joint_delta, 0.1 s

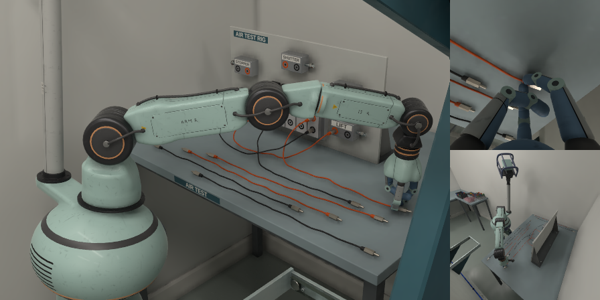R joints 43 68 28 10 81 44, 496 -462 14, 0 9 -100, 2 -100 -9, 14, tips 0 28 101, 8 0 143, -9 2 143. Torso joints 249. Base. Camera -644 -1115 778, 59 68 -43, 74 -67 -4

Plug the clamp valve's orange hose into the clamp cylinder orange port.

R505539422515555500486t500500501i489500494m512498494 B500500500
